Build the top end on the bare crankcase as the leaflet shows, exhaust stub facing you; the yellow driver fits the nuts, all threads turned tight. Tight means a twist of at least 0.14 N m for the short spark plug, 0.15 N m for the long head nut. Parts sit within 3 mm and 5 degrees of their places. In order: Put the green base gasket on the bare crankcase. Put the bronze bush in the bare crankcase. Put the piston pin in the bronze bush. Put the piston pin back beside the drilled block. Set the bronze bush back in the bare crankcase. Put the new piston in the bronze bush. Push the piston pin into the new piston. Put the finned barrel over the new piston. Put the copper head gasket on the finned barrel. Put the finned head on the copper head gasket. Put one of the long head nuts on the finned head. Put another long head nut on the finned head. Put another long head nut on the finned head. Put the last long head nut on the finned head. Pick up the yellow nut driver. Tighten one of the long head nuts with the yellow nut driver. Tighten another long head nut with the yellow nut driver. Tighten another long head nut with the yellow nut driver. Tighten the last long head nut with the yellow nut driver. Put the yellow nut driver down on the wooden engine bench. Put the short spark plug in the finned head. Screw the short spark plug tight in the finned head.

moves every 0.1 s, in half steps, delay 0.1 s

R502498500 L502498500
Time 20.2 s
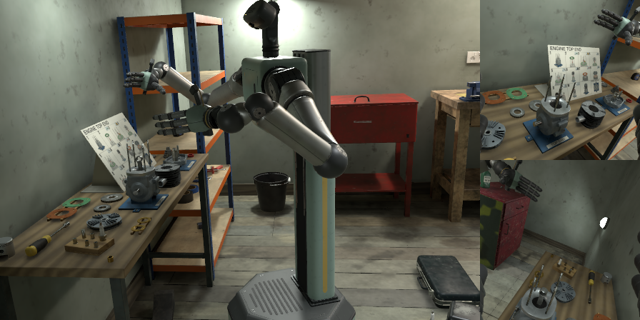C516 R405546697509507401408463489126t500425645i523574647m500574647r477574647e459580796 L456558576432507573571482568126t500576645i523426647m500426647r477426647e564591553

B503503500
B509510499
R500500498 B518520498
B526529498
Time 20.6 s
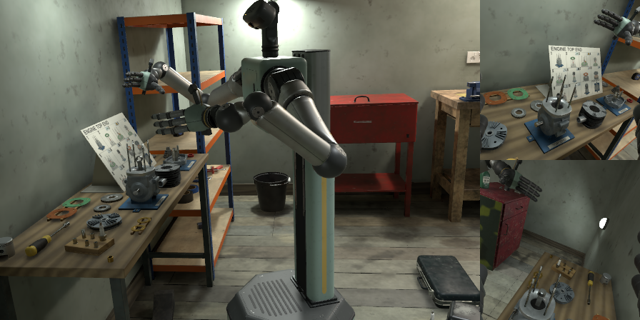C516 R403546694508506401408463490126t500425645i523574647m500574647r477574647e457579791 L453557573432507573571482568126t500576645i523426647m500426647r477426647e561591547

B533537498
B538542497
B542546496
B542546496
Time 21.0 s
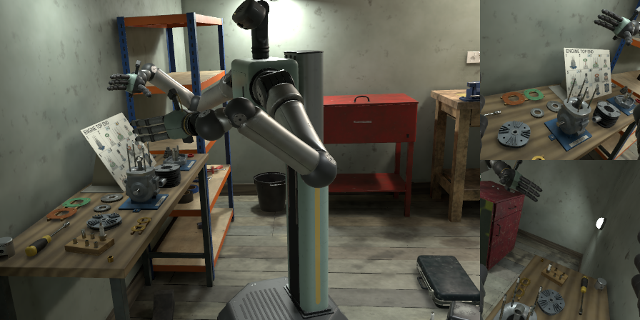C516 R391546672507507401408463491126t500425645i523574647m500574647r477574647e446580771 L440558551433507574572482567126t500576645i523426647m500426647r477426647e549591526

B541545496
B537541497
B532535497
B525527498
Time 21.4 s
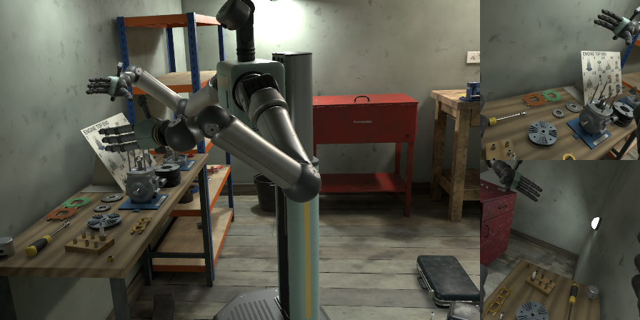C516 R379546652506507400408463491126t500425645i523574647m500574647r477574647e436580750 L427558530434507574572482566126t500576645i523426647m500426647r477426647e535591505

B517519499
B508510499
L505496507
hold
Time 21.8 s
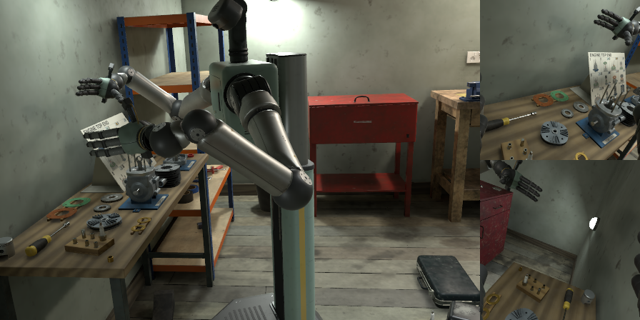C516 R376546647506507400408463492126t500425645i523574647m500574647r477574647e433580745 L423558525434507575573482566126t500576645i523426647m500426647r477426647e532591499

hold
hold
hold
hold
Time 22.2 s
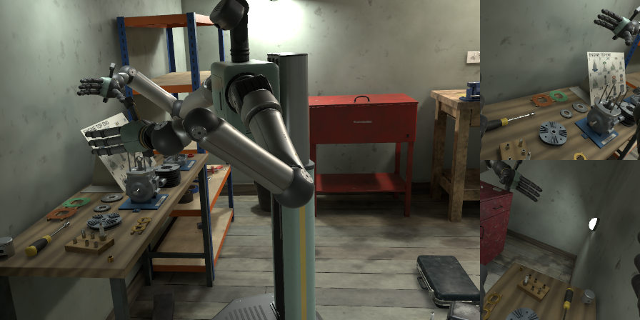C516 R376546647506507400408463492126t500425645i523574647m500574647r477574647e433580745 L423558525434507575573482566126t500576645i523426647m500426647r477426647e532591499

hold
hold
hold
hold
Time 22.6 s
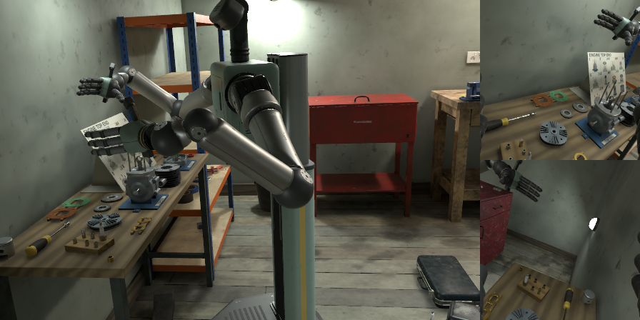C516 R376546647506507400408463492126t500425645i523574647m500574647r477574647e433580745 L424558525434507575573482566126t500576645i523426647m500426647r477426647e532591499

Ri500503499r500503499
Ri500512495r500512495
Ri500518491r500518491
Ri500518490r500518490
Ri500518487r500518487
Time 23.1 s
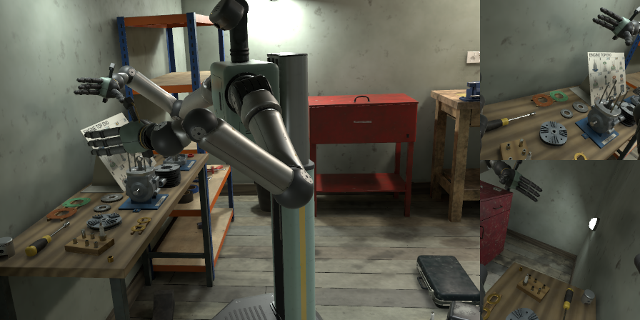C516 R376546647506507400408463492126t500425645i523590639m500574647r477590639e433580745 L424558525434507575573482566126t500576645i523426647m500426647r477426647e532591499

hold
hold
hold
R492516498508498508500t500501500
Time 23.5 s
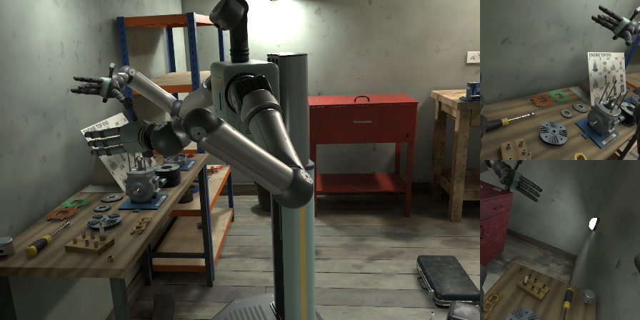C516 R376546647506507400408463492126t500424645i523599632m500574647r477599632e433580745 L424558525434507575573482566126t500576645i523426647m500426647r477426647e532591499

R480538496519496517500t500504500m500496500
R468560495531494525500t500507500m500493500
R461576493540492533500t500507500m500491500e464424498
R457582490543490536500t500504500i500503497m500496500e464414496
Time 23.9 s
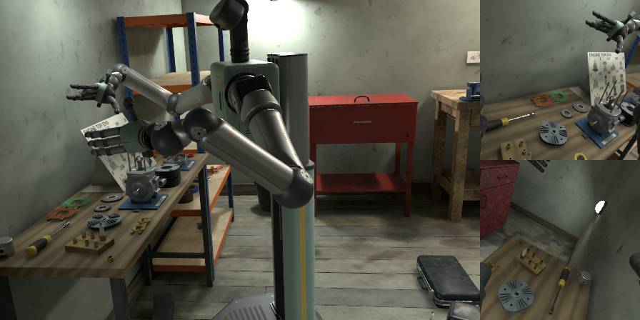C516 R370559645508529404416450478118t500431645i523599632m500566647r477599632e427568744 L423558525434507574573482566126t500576645i523426647m500426647r477426647e532591499

R455586492545492537500t500503500m500497500r500503497e465418490
R457588490545490537500t500502500e464432478
R457588490546488535500t500503500e462438467
R457588488546486531500t500505502i500503497m500489502r500502498e457444454
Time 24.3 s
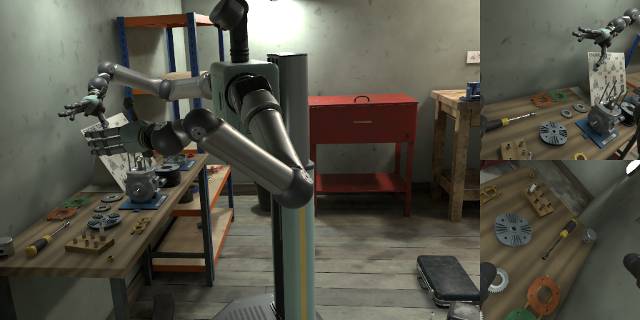C516 R360579643504559420435441453112t500434645i523599633m500564647r477599632e419553740 L424558525434507575573482566126t500576645i523426647m500426647r477426647e532591499

R456588488546484531500t500499499i500504496m500500499r500504497e455450445
R456588488545480526500t500502500i500504497m500497500e454452430
R456588488546478525500t500500499i500502498m500505499e452454422
R456588486548476523500t500500499i500504496e453452408
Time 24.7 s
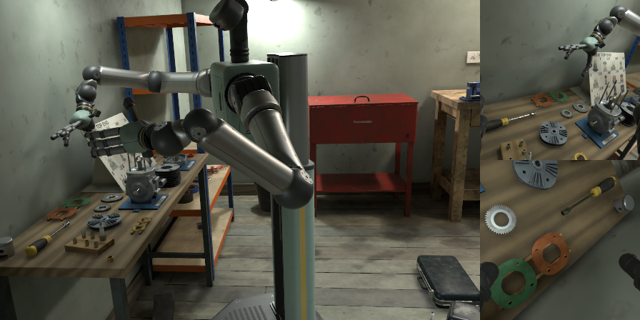C516 R349599641500583445456450425107t500436646i523600631m500560647r477602630e409542726 L423558525434507575573482566126t500576645i523426647m500426647r477426647e532591499

R458588487549476521500i500502498
R458588487549474521500i500502498
R460588485545474518500
R468574489537480517500
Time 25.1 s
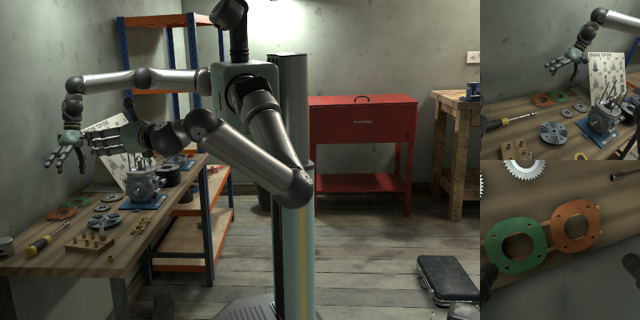C516 R339618639494597476479475405110t500435645i523602629m500563647r477602629e401538703 L424558525434507575573482566126t500576645i523426647m500426647r477426647e532591499

R477554491528486512500
R491528496515492507500
hold
hold
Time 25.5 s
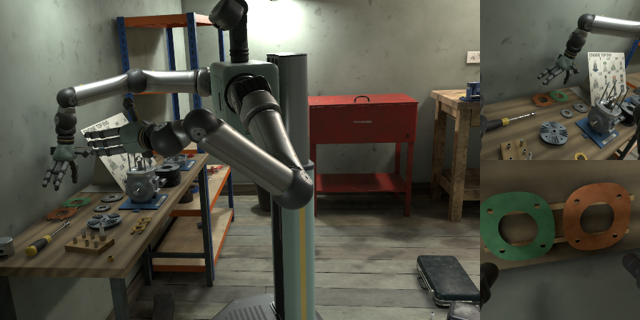C516 R336625638489599488487487402110t500435645i523602629m500563647r477602629e399539693 L424558525434507575573482566126t500576645i523426647m500426647r477426647e532591499

hold
hold
hold
R504498501
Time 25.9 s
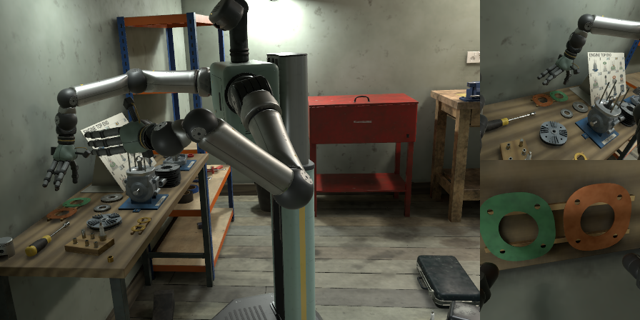C516 R336625638489599488487487402110t500435645i523602629m500563647r477602629e399539693 L424558525434507575573482566126t500576645i523426647m500426647r477426647e532591499

R506498501
hold
hold
hold
R502512500
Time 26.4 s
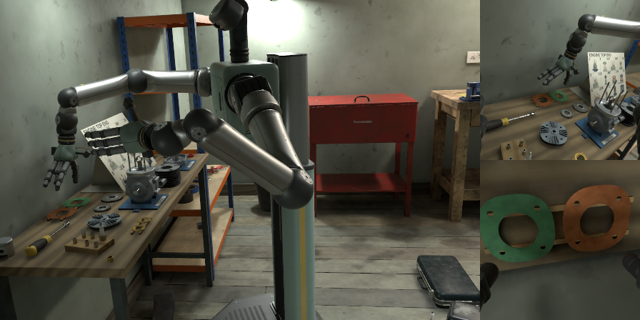C516 R336625637489599488487487402110t500435645i523602629m500563647r477602629e399539694 L424558525434507575573482566126t500576645i523426647m500426647r477426647e532591499

R503528497
R503544495
R503552495
R505552495
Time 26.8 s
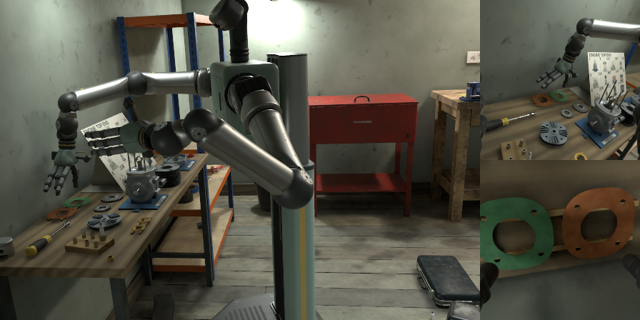C516 R337633636490599488487487402110t500435645i523602629m500563647r477602629e399544692 L424558525434507575573482566126t500576645i523426647m500426647r477426647e532591499

R505544497
R502534500
R503526503
R504514509
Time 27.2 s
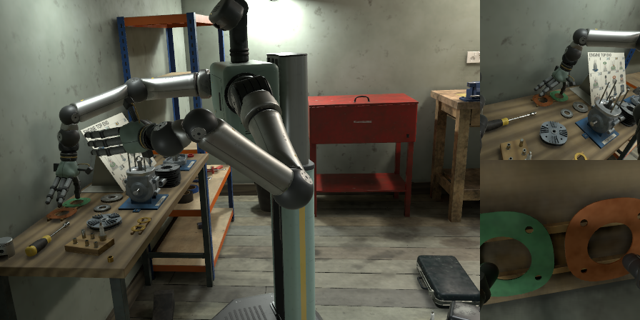C516 R337642635489599488487487402110t500435645i523602629m500563647r477602629e399549690 L424558525434507575573482566126t500576645i523426647m500426647r477426647e532591499

R504506517
R503502521
R505500524
R505498524
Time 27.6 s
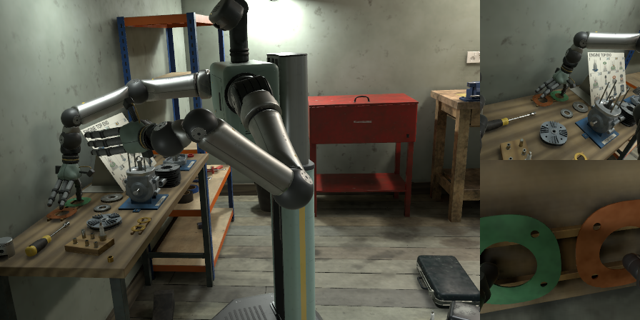C516 R338644639489599488487487402110t500435645i523602629m500563647r477602629e399550694 L424558525434507575573482566126t500576645i523426647m500426647r477426647e532591499

R505498522e499494512
R503498521
R504496519
R504486511
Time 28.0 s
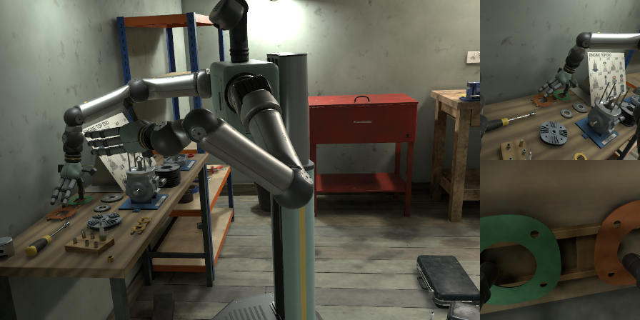C516 R338644643489599488487487402110t500435645i523602629m500563647r477602629e400548698 L424558525434507575573482566126t500576645i523426647m500426647r477426647e532591499

R503476505
R503474513503500497500
R504476528508500492500
R505484540511500488500
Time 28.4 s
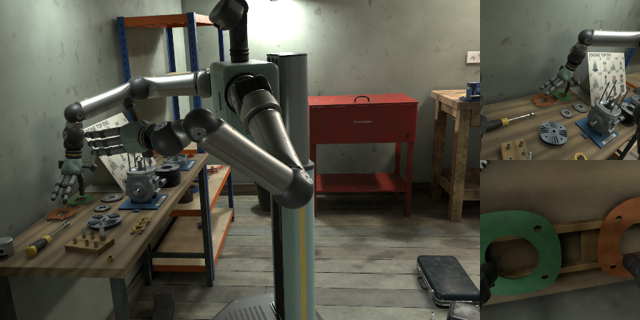C516 R338639645491599490487488402110t500435645i523602629m500563647r477603629e400546698 L424558525434507575573482566126t500576645i523426647m500426647r477426647e532591499

R506490546513500489500
R507496541510498490500
R506496530508498493500e498488481
R504498517505500497500
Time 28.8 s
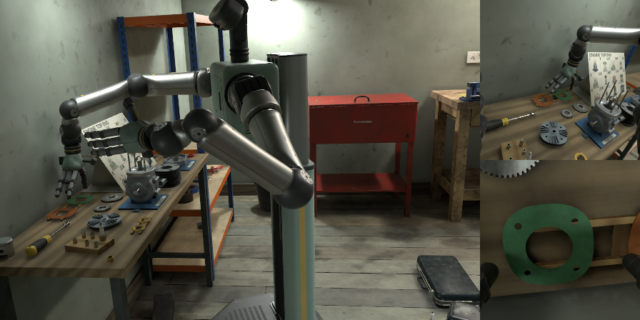C516 R339638654499600497487497401110t500435645i523602629m500563647r477603629e399543695 L424558525434507575573482566126t500576645i523426647m500426647r477426647e532591499

hold
hold
R502500502
R502502502t500501500m500500499
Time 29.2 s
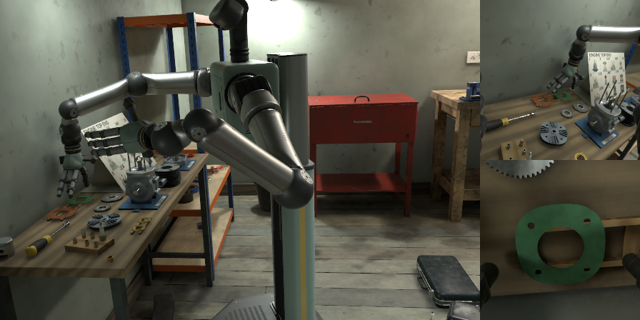C516 R340638655500600499487499401110t500435645i523602629m500563647r477603629e399543694 L424558525434507575573482566126t500576645i523426647m500426647r477426647e532591499

R502516500t500503501m500497501
R502530498500502500500t500508502i500497503m500489502r500497503
R502534498t500501500i500501500m500498500r500500499
R502530502t500505501i500498502m500492501r500498501
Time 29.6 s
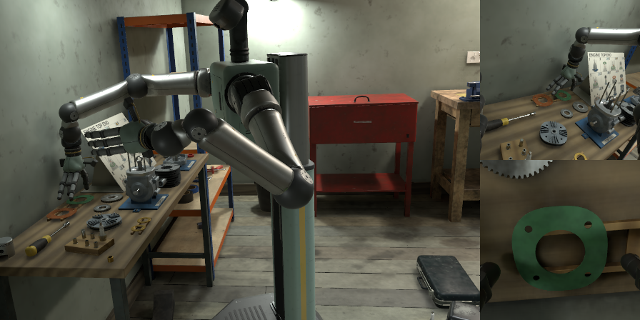C516 R340642655500600499486499401101t500439646i523602630m500557648r477602630e399546693 L424558525434507575573482566126t500576645i523426647m500426647r477426647e532591499

R503516503t500497499i500501499m500505498r500501499
R503504503m500505499r500502498
Ri500503497r500503498
Rr500504496
